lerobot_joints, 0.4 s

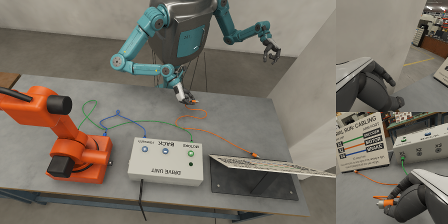R joints 6 53 -17 132 16 -56 120, 490 -240 96, 49 67 -55, 70 -68 -21, 2, tips 11 35 123, 16 59 125, 7 45 63. L joints 23 29 8 124 38 -75 68, 553 275 207, 45 -68 -58, -83 -56 0, 17, tips 15 -25 125, 16 -69 126, 6 -44 74. Torso joints 267. Base. Camera 912 -764 886, -45 37 -81, 57 82 6
{"right_j1.pos": 6.4, "right_j2.pos": 53.0, "right_j3.pos": -17.1, "right_j4.pos": 132.3, "right_j5.pos": 15.9, "right_j6.pos": -56.2, "right_j7.pos": 120.1, "right_grip.pos": 2, "right_thumb_x.pos": 11.0, "right_thumb_y.pos": 34.7, "right_thumb_z.pos": 123.2, "right_index_x.pos": 15.6, "right_index_y.pos": 59.4, "right_index_z.pos": 125.0, "right_middle_x.pos": 6.9, "right_middle_y.pos": 44.8, "right_middle_z.pos": 62.5, "left_j1.pos": 23.4, "left_j2.pos": 28.9, "left_j3.pos": 8.2, "left_j4.pos": 124.1, "left_j5.pos": 38.4, "left_j6.pos": -74.7, "left_j7.pos": 67.8, "left_grip.pos": 17, "left_thumb_x.pos": 15.2, "left_thumb_y.pos": -24.7, "left_thumb_z.pos": 124.7, "left_index_x.pos": 15.6, "left_index_y.pos": -69.3, "left_index_z.pos": 125.5, "left_middle_x.pos": 6.2, "left_middle_y.pos": -43.7, "left_middle_z.pos": 74.0, "t1.pos": 267.5, "forward.pos": 0.0, "left.pos": 0.0, "turn_left.pos": 0.0}

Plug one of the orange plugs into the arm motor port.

{"right_j1.pos": -14.9, "right_j2.pos": 60.2, "right_j3.pos": 5.1, "right_j4.pos": 134.1, "right_j5.pos": 18.2, "right_j6.pos": -54.4, "right_j7.pos": 130.7, "right_grip.pos": 0, "right_thumb_x.pos": 17.9, "right_thumb_y.pos": 59.8, "right_thumb_z.pos": 112.8, "right_index_x.pos": 21.0, "right_index_y.pos": 33.3, "right_index_z.pos": 113.2, "right_middle_x.pos": 6.9, "right_middle_y.pos": 44.9, "right_middle_z.pos": 62.5, "left_j1.pos": 23.5, "left_j2.pos": 28.9, "left_j3.pos": 8.2, "left_j4.pos": 124.2, "left_j5.pos": 38.3, "left_j6.pos": -74.8, "left_j7.pos": 67.8, "left_grip.pos": 17, "left_thumb_x.pos": 15.3, "left_thumb_y.pos": -24.8, "left_thumb_z.pos": 124.8, "left_index_x.pos": 15.5, "left_index_y.pos": -68.9, "left_index_z.pos": 125.5, "left_middle_x.pos": 6.1, "left_middle_y.pos": -43.8, "left_middle_z.pos": 74.2, "t1.pos": 267.1, "forward.pos": 0.0, "left.pos": -0.1, "turn_left.pos": 0.0}
